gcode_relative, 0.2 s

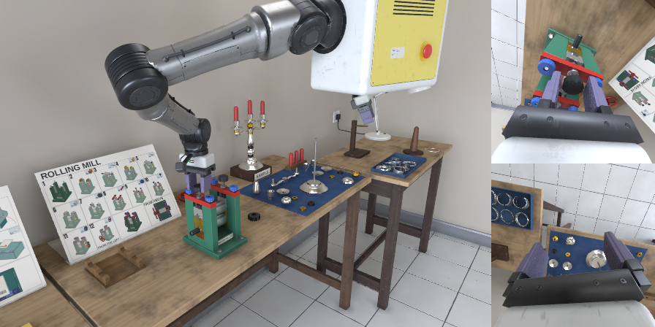R 327 -422 321, -31 -21 -93, -57 82 0, 94. L 301 388 221, 0 0 -100, 88 47 0, 40. Base. Camera -598 795 625, 80 -51 -32, -55 -84 -2

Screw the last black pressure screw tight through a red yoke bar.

T2 G91 G1 X0.0 Y0.0 Z0.0 A0.0 B0.0 C23.6 S40.5
